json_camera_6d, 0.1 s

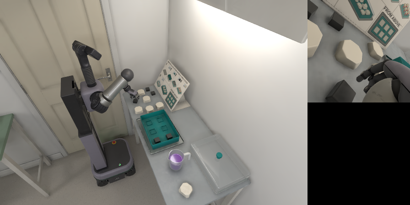R -172 -38 1596, 3 73 68, 98 11 -16, 34, tips 12 7 104, 12 72 105, 5 36 62, -8 34 55. Base. Camera 1099, -3 -73 -68
{"arm": {"position": [-0.172, -0.038, 1.596], "rotation": [0.192, -0.670, 0.717, 0.981, 0.110, -0.160], "gripper": 0.034, "thumb": [0.012, 0.007, 0.104], "index": [0.012, 0.072, 0.105], "middle": [0.005, 0.036, 0.062], "ring": [-0.008, 0.034, 0.055]}, "base": [0.000, 0.000, 0.000]}

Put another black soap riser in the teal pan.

{"arm": {"position": [-0.171, -0.020, 1.613], "rotation": [0.194, -0.670, 0.717, 0.981, 0.111, -0.161], "gripper": 0.034, "thumb": [0.012, 0.007, 0.104], "index": [0.012, 0.071, 0.105], "middle": [0.005, 0.036, 0.062], "ring": [-0.008, 0.034, 0.055]}, "base": [0.000, 0.000, 0.000]}
